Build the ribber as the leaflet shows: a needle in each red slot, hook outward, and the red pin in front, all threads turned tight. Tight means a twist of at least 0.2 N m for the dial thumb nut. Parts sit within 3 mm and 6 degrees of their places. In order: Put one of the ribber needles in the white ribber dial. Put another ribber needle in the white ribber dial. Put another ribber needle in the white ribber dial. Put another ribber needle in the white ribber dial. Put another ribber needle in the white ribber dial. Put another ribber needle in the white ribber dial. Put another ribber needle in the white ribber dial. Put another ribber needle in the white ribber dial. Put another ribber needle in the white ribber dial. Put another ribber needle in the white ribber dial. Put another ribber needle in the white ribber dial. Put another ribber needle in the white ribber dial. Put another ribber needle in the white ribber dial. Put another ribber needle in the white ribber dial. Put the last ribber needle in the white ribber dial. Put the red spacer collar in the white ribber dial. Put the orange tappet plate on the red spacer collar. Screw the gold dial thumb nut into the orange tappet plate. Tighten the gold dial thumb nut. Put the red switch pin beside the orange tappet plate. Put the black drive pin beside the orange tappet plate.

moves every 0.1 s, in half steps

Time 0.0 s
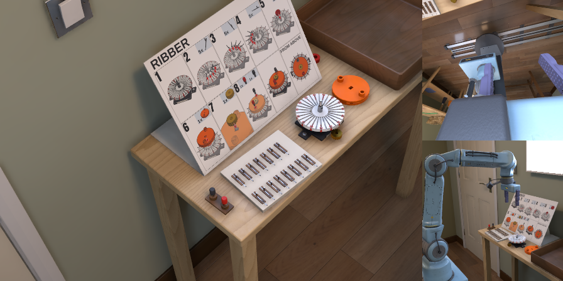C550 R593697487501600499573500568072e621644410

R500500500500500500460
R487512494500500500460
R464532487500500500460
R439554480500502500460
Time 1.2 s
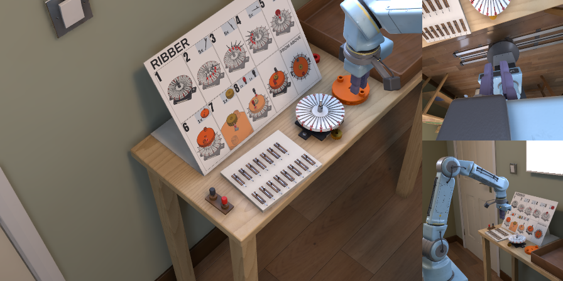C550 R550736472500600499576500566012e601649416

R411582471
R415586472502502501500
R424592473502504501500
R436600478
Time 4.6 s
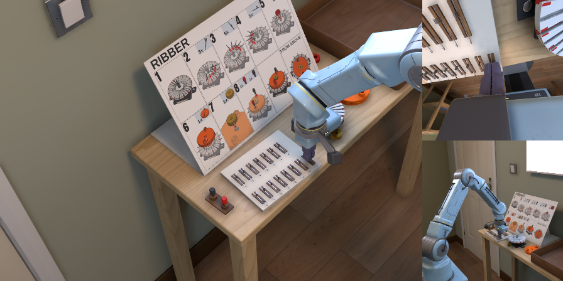C550 R529775465501600500577500563000e571666425

R527430534500494500500
R548448571500492500500
R565472595500492500500
R567496593500492500500
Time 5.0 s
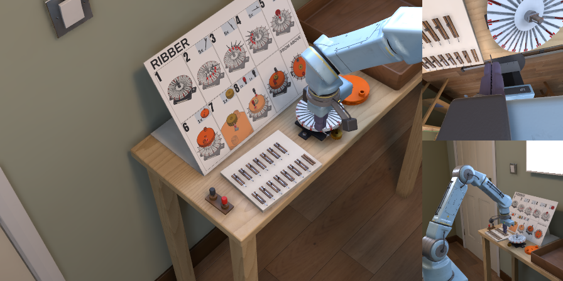C550 R538764478500600500574500567000e580662429

R548520571500494500500
R527530539
R510522516
hold
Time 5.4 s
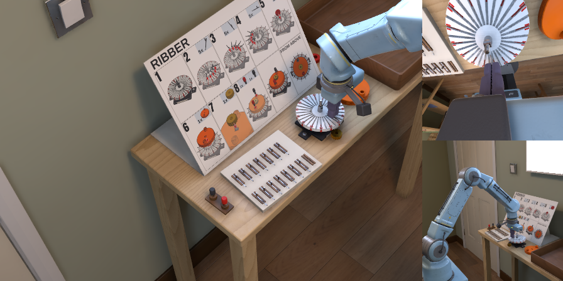C550 R545768488500600499572500569000e581664437

R500500500502500501500
hold
hold
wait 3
R501506498
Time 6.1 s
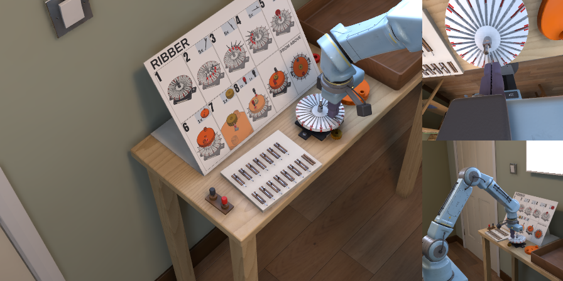C550 R545768488500600500572500569000e581664437

R501510498498500499500
R501510498
R500508500
R498506499
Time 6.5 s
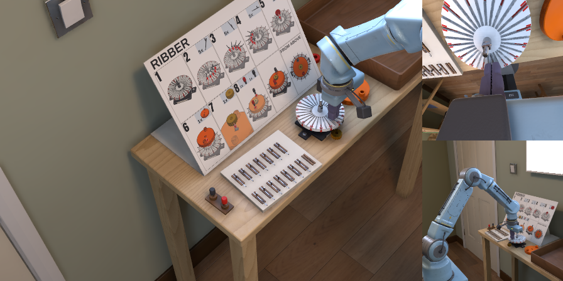C550 R545770488500600499572500569000e580665438

R498506499
R497504500
R496502502500500500500
hold
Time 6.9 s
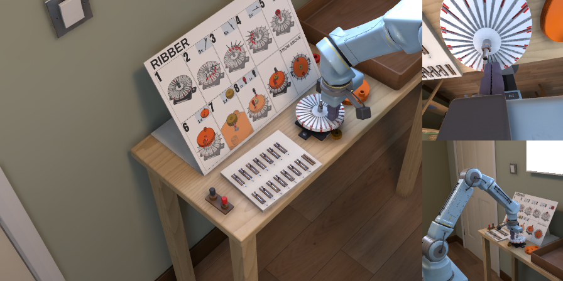C550 R545771488501600499572500569000e580665438

hold
R498500499500500500510
R498500499500500500506
hold
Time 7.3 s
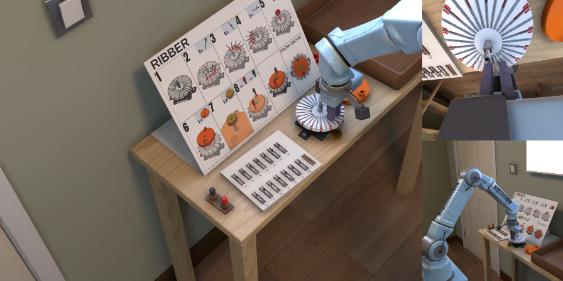C550 R545771488501600500572500569012e580665438

hold
hold
R501492498
R498484493
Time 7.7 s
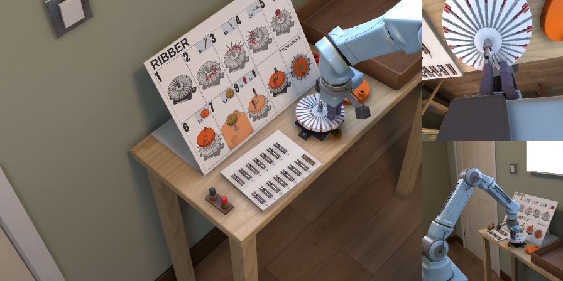C550 R545770488501600500572500569012e580665437

R484472475500502500500
R465466454500504500500
R443474427500504500500
R426494406500506500500
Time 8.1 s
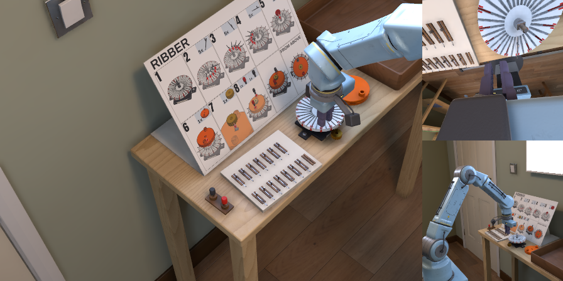C550 R536764476501600500574500567012e579662430

R423518401500508500500
R431534413500506500500
R458548449500504500500
R485550483
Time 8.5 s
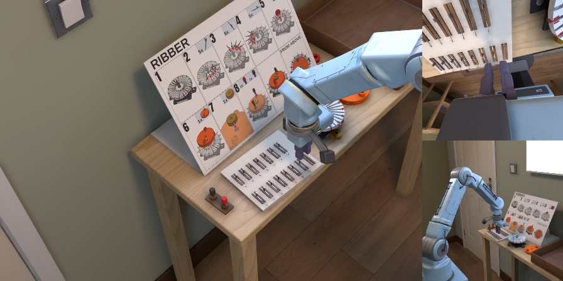C550 R524772461501600500577499564012e571665422

R500532500
hold
hold
hold
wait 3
